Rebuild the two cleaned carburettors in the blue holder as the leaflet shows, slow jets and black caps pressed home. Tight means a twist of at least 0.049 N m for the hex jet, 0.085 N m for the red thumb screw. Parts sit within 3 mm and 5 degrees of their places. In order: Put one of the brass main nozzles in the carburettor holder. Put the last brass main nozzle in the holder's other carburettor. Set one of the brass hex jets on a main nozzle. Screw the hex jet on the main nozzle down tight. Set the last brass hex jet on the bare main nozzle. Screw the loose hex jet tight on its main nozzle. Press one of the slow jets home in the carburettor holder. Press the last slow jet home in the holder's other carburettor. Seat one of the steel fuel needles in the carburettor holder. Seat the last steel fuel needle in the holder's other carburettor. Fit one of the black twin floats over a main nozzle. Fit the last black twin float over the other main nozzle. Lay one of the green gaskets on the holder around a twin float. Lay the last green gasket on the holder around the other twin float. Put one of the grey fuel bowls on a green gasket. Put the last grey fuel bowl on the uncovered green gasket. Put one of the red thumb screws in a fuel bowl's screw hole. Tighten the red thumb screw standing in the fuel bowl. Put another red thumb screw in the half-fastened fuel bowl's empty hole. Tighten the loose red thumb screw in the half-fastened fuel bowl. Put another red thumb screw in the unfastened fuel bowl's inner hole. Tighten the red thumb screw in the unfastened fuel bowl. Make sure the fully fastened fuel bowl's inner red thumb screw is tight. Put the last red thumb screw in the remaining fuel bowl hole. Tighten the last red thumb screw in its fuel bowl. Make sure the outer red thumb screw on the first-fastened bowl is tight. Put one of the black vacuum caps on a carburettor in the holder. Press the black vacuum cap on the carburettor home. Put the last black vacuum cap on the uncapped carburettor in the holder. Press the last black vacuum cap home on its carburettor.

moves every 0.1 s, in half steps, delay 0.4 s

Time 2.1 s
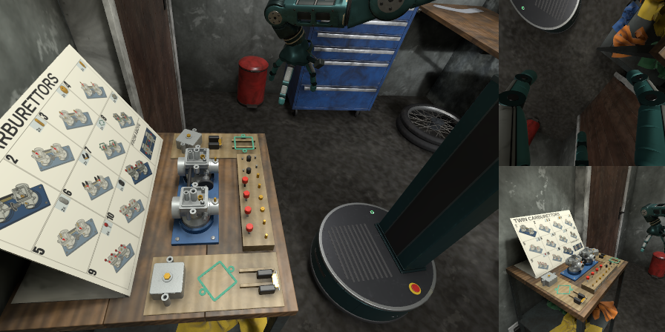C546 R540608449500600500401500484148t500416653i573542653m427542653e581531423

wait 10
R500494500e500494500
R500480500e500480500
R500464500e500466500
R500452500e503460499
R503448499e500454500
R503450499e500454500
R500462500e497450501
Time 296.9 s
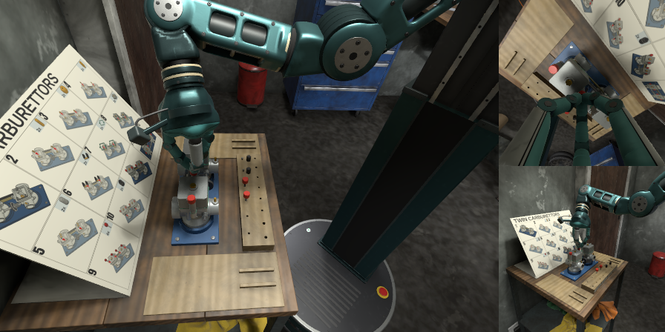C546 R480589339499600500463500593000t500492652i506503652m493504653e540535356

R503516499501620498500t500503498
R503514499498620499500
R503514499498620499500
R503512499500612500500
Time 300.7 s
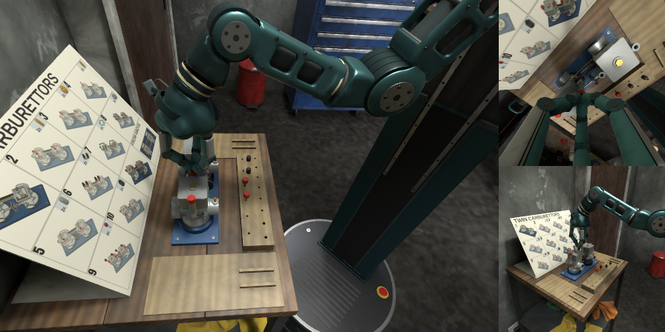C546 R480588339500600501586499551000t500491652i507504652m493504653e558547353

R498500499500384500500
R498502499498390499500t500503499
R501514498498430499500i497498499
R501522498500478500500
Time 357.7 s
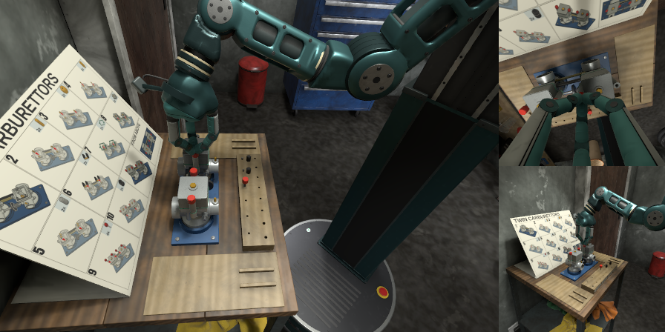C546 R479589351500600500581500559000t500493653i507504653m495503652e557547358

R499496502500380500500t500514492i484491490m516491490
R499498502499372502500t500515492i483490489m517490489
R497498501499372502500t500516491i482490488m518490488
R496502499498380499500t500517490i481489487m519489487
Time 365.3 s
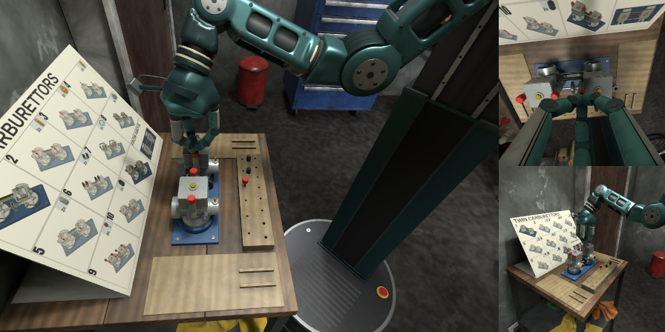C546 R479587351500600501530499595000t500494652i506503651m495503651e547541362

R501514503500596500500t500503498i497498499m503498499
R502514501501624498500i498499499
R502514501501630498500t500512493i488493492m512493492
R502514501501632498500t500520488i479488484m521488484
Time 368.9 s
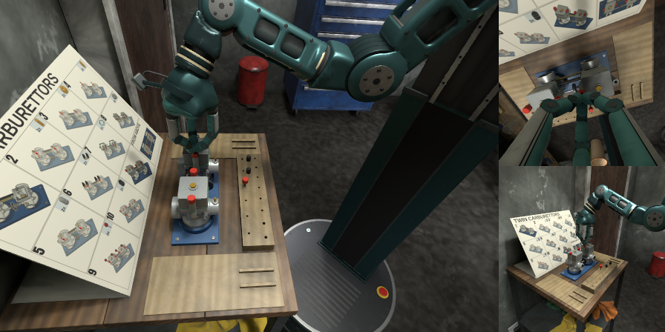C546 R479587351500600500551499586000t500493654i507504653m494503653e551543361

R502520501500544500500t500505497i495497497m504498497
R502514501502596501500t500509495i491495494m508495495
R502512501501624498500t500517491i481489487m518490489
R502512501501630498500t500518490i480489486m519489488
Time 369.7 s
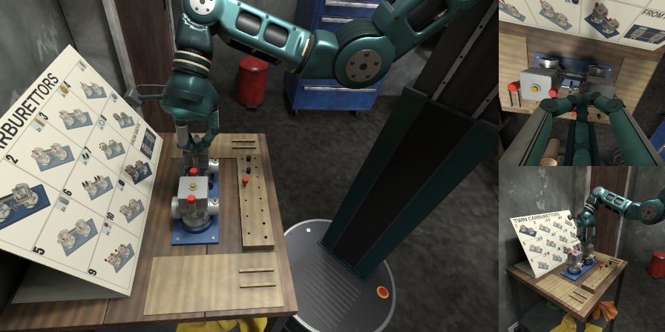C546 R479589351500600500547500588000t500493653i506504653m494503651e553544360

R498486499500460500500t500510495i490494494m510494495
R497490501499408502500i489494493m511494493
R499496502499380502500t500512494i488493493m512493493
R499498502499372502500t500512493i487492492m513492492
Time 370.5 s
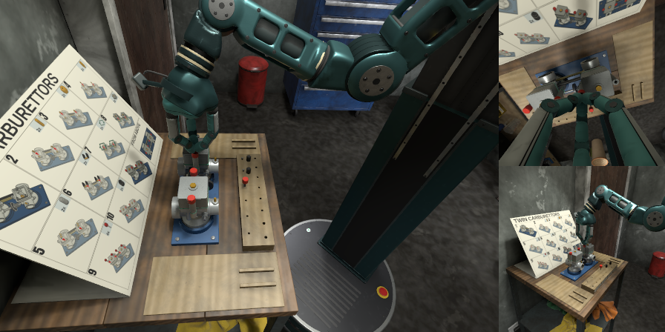C546 R479587351500600500551500586000t500493654i507504653m494503652e551543361

R502520501500544500500
R504514501500596500500t500509495i491495494m509495495
R502514501500624500500t500517490i481489487m518490488
R501514498500630500500t500519489i479488485m520488486
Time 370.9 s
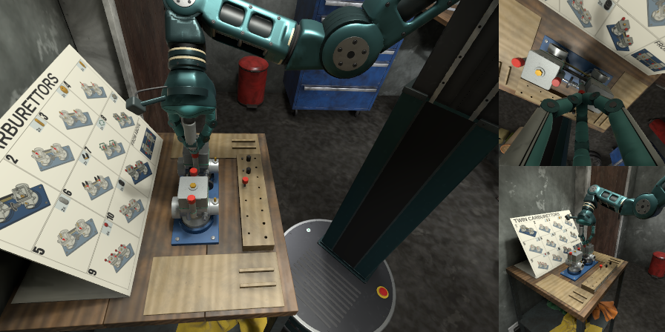C546 R478589351500600500486500599000t500493654i507504653m494503652e542536362

R501512498500632500500t500520488i478487484m521488485
R501512498500622500500t500521488i477487483m522487484
R499512497499580502500t500522487i476486482m523487483
R499512497499534502500i475486481m524486482
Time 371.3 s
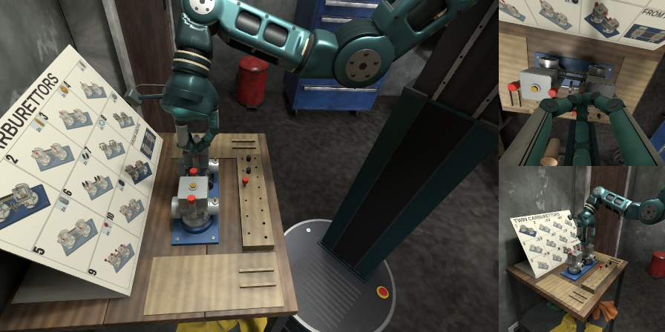C546 R479589351500600500537500593000t500493653i507504652m495503652e550542361

Rt500523486i475485480m525486481
Rt500524485i474485479m526485480
R498510499i473485479
R498498499
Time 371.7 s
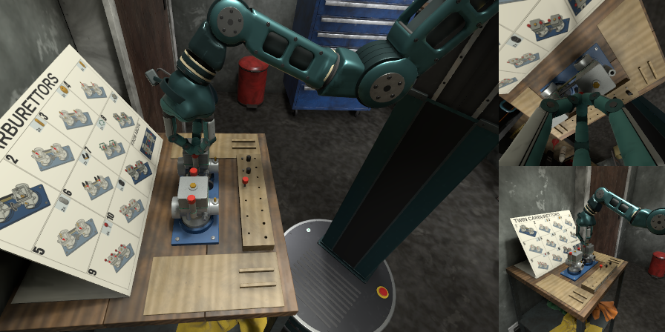C546 R479589351499600500592500539000t500494653i506504652m495503651e559548357

R498486499500494500500
R498486499500454500500i474485479
R500490500500406500500t500521487i476486482m524486482
R502496501500380500500t500523486i474485480m526485480
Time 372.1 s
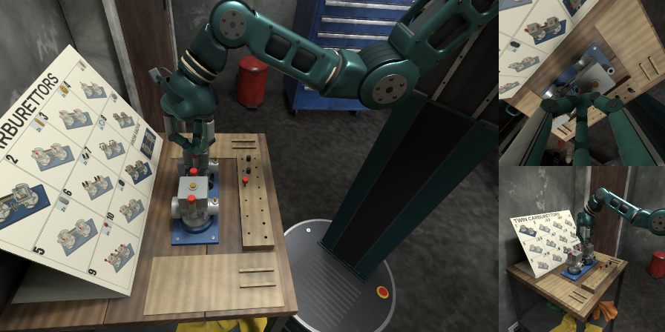C546 R479589351499600500592501538000t500494653i506504652m495503651e559548357

R499498502500372500500t500523485i474485479m526485479
R497500501500372500500
R496502499497380501500
R498514499497422501500
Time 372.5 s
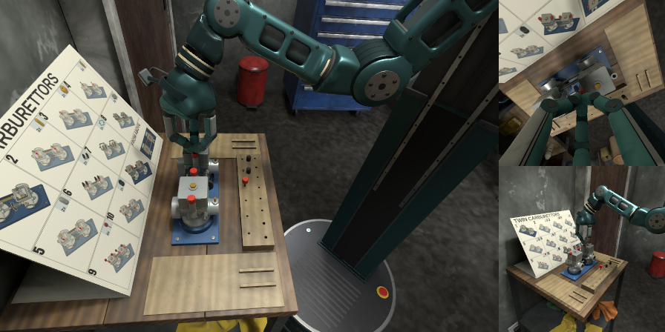C546 R479587351500600500569500573000t500494653i506503652m495503652e553545360

R500522500500476500500t500521487i477487482m523487483
R502520501501544498500t500514492i484491489m515491490
R502514501501596498500t500507496i493496496m507496496
R502512501500624500500t500510495i490494494m509495495
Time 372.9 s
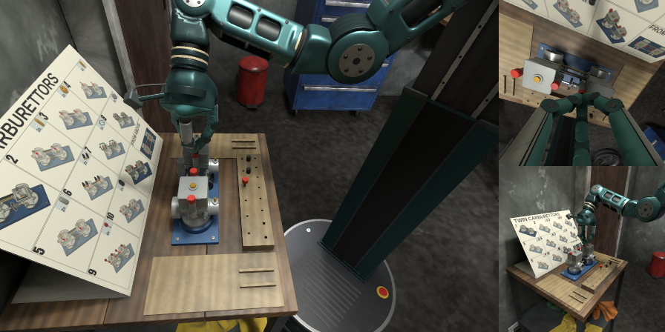C546 R479588351500600500491500600000t500494653i506503652m495503652e542537362

R503512499500630500500t500511494i488493493m511494494
R503512499500632500500t500512494i487492492m512493493
R501510498500622500500t500513493i486492491m513492492
R501498498500580500500t500514493i485491490m514492491
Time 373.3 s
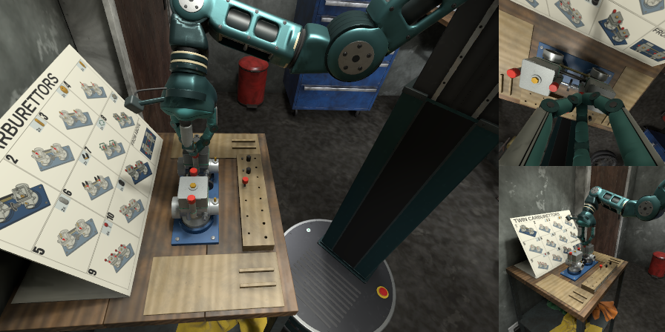C546 R479589351500600500527500596000t500493653i507504653m495503652e550542361

R499488497500526500500t500515492i483490489m516491490
R498486499500460500500t500516492
R497490501499408502500t500515492i484491489m516491490
R499496502499380502500i483490488m517490489
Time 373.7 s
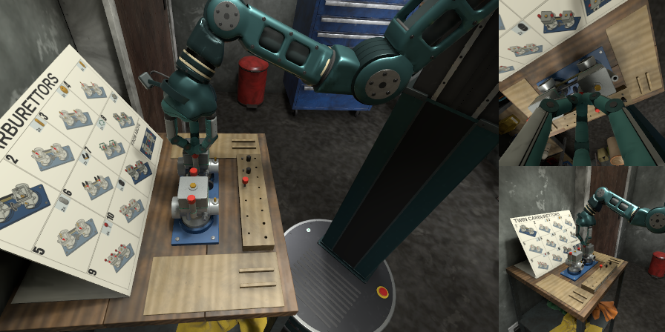C546 R479589351500600500590500544000t500493653i507504653m495503652e559548357

R499498502499372502500t500516491i482490488m518490489
R497500501499372502500t500517490i481489487m519489487
R496502499500380500500t500518489i480488486m520489486
R499512497500422500500t500515491i483490488m517490488
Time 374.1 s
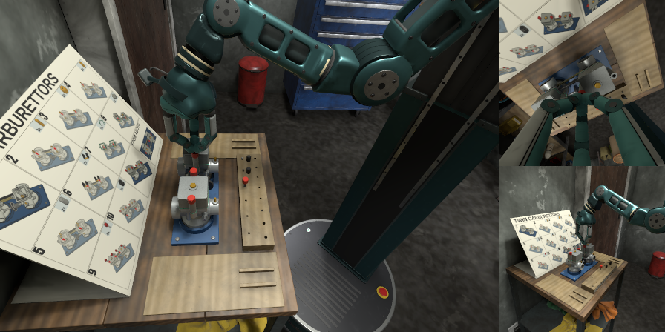C546 R479588351501600500569500572000t500493653i506504653m494503652e553545360

R501522498498476499500t500508495i491495494m509495495
R502520501500544500500t500504497i496498497m504498498
R501514503500596500500t500508496i493496495m507496496
R502512501501624498500i491495495m508495496
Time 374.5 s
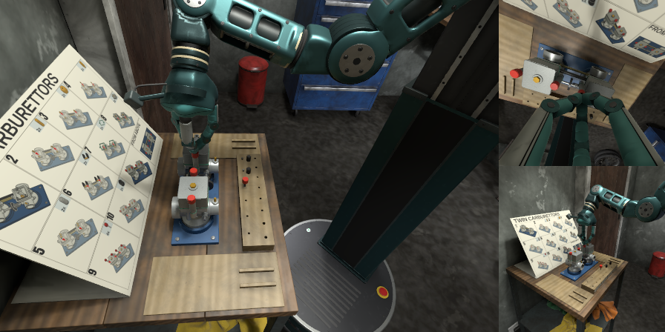C546 R479588351500600500491500600000t500494653i506504652m494503652e542537362

R500512500501630498500t500510495i489494494m509495495
R500512500500630500500t500511495i488493494m510494495
R500510500499622502500t500512494i487493493m512493494
R500498500499582502500t500513494i486492492m513492493
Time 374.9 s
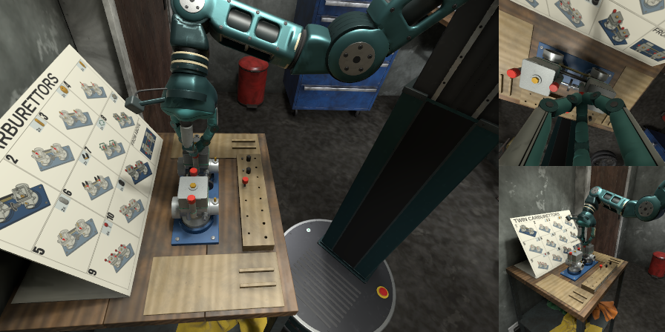C546 R479589351500600500527500596000t500492653i507504652m495503651e550542361

R500488500502528501500t500513493i486492491
R498486499502458501500t500514493i485491490m515491491
R498490499500406500500t500515492i484491489m516491490
R499496502499380502500t500516491i483490488m517490488
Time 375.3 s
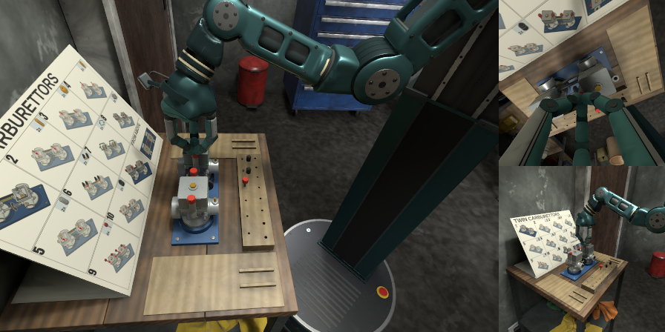C546 R479589351500600500590500544000t500493653i507504653m495503652e559548357

R499498502499374502500i482490488m518490488
R497500501500372500500t500517490i481489487m519489487
R496502499498380499500t500518490i480488486m520489486
R498514499498422499500t500516491i482490488m517490488
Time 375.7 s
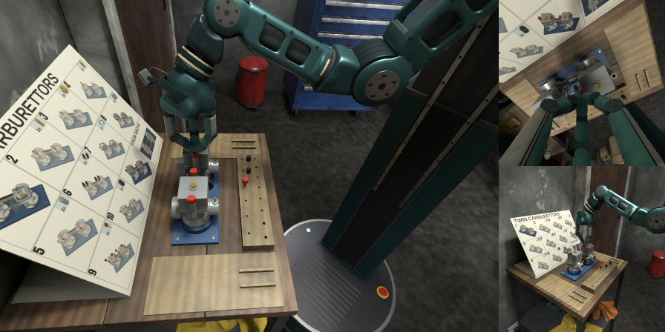C546 R479588351501600500569499573000t500493653i506504653m494503652e553545360

R500522500498476499500t500509495i491495494m509495494
R502520501500544500500t500505497i496498497m504498497
R502514501502596501500t500508496i492495495m508495496
R502512501500624500500t500516490i481489487m518490488
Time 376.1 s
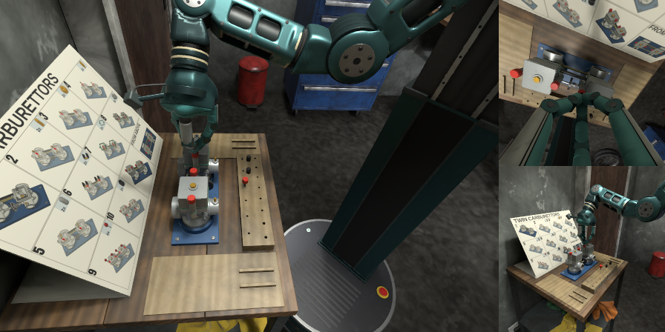C546 R479588351500600500491500600000t500493653i506504653m495503652e542537362

R501512498501630498500t500523486i474485480m525486481
R501512498500632500500t500523485i474485479m526485480
R501512498500622500500t500524485i473485479
R498512499499580502500t500523486i474485480m525486481
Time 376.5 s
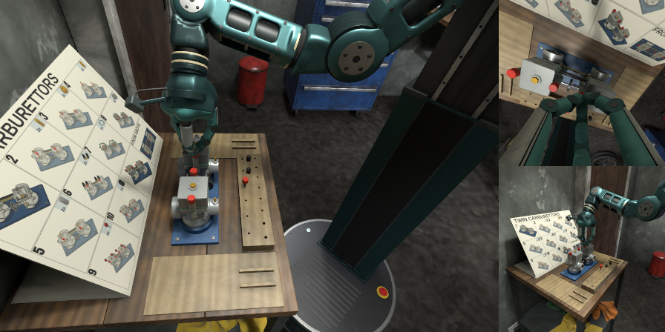C546 R479589351499600500527500596000t500493653i507504653m494503652e550542361

R498512499499534502500t500524486
Rt500522487i475486481m524486482
Rt500523486i474485480m525486481
R498510499t500524485i473485479m526485480
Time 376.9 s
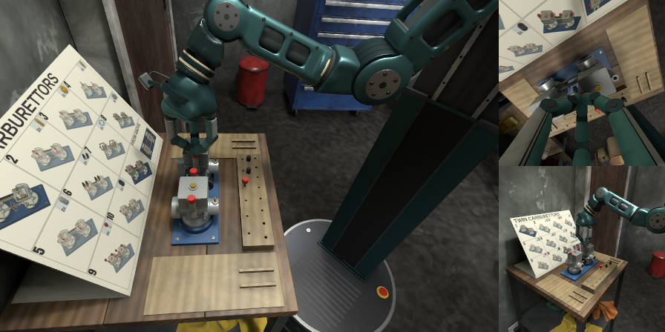C546 R479589351500600500590500544000t500494653i506504652m495503651e559548357

R498498499
R498486499501494498500
R498486499500454500500
R500490500500406500500t500521487i476486482m524486482
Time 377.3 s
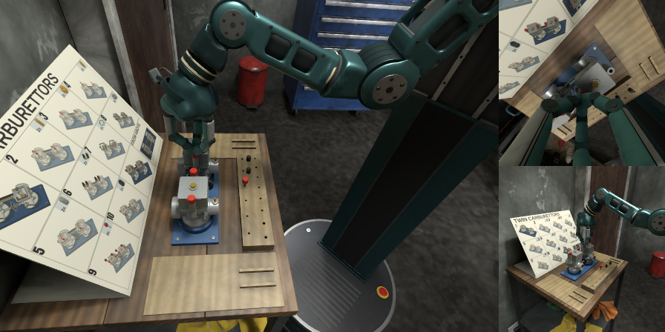C546 R479589351499600500592501538000t500494653i506504652m495503651e559548357

R502496501500380500500t500523485i474485479m526485479
R499498502499372502500
R497500501499372502500
R496502499498380499500
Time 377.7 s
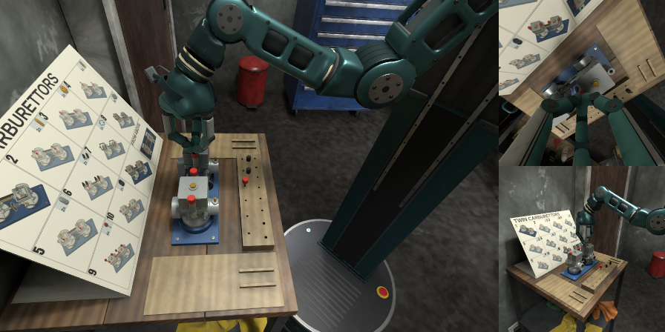C546 R479588351500600500583500556000t500494653i506503652m495503652e556546359

R496512499498422499500
R498522499498476499500t500517489i480489485m520489486
R502520501500544500500t500511494i488493493m511493493
R504512501502596501500t500507497i493496496m507496497
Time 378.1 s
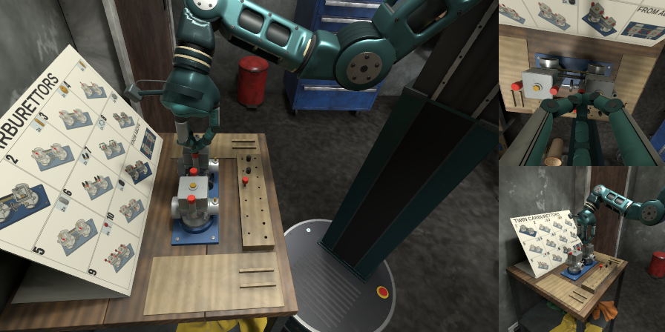C546 R479588351499600500509500600000t500494653i506503652m495503652e544538362

R502512501501624498500t500508496i492495495m508496496
R503512499501630498500t500510495i490494494m509495495
R503512499500632500500t500511494i488493493m510494494
R503510499499622502500t500512494i487493492m512493493
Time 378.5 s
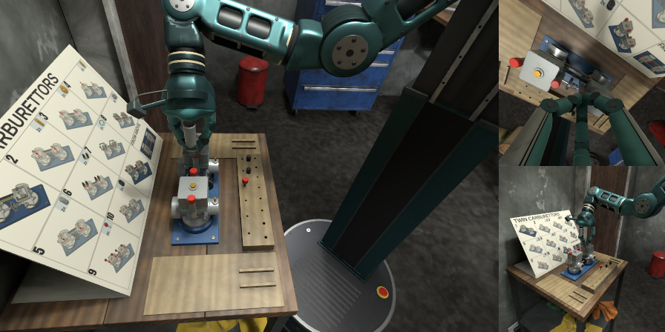C546 R478589351499600500505500600000t500493653i506504653m495503652e546540362

R501498498499580502500t500513494i486492492m513493493
R501488498500526500500t500514493i485492491m514492492
R498486499502460501500t500514492i485491490m515491491
R497490501500408500500t500515491i484490489m516491489
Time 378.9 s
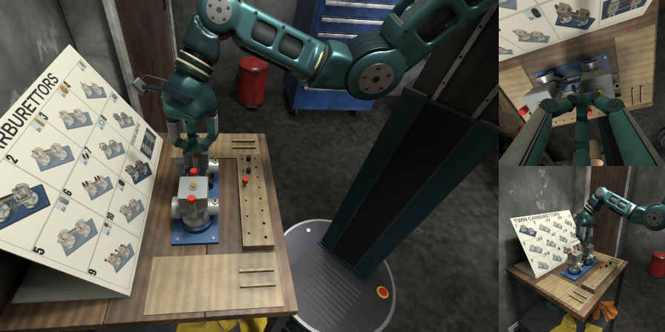C546 R479589351500600500581500559000t500493653i507504653m495503652e558547358

R499496502500380500500t500516491i483490488m517490488
R499498502499372502500t500517490i482489487m518489487
R497500501499372502500i481489486m519489487
R496502499498380499500t500518489i480488485m520488486
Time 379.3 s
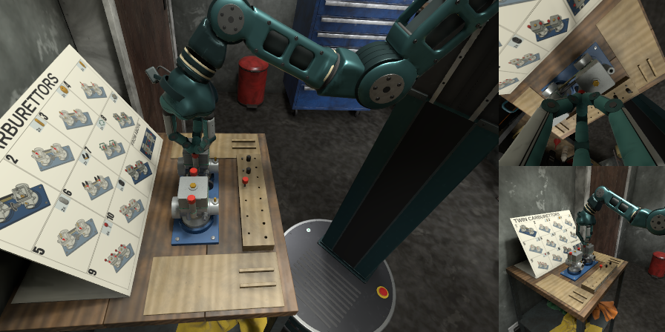C546 R479588351500600500587500549000t500493654i506504653m494503652e558547358

R498516499498422499500t500516491i482490488m518490488
R499530497498476499500t500509495i491495494m509495495
R502526501500544500500t500504497i496498497m504498498
R502520501502596501500t500507496i493496495m507496496
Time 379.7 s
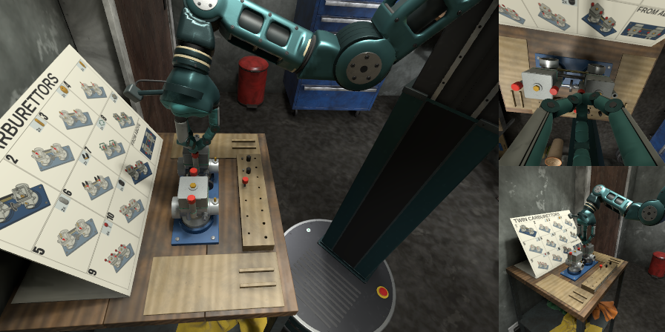C546 R479588351500600500509500600000t500494653i506504653m495503652e544538362

R500520500501624498500t500509496i491495495m508495496
R500520500501630498500t500510495i489494494m509495495
R500520500501632498500t500511495i488493494m511494495
R500516500500622500500t500512495i487492493m512493494
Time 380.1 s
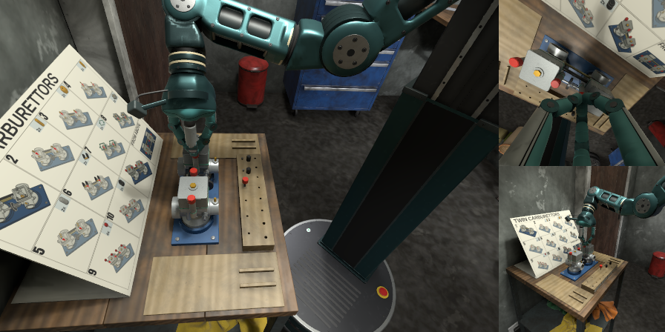C546 R479589351499600500505501600000t500493653i507504653m495503651e546540362

R500502500499582502500t500513494i486492492m513492493
R500488500500528500500t500514493i485491491m514492492
R498486499500460500500t500515492i484491489m516491490
R498488499500406500500t500515491i483490488m517490489
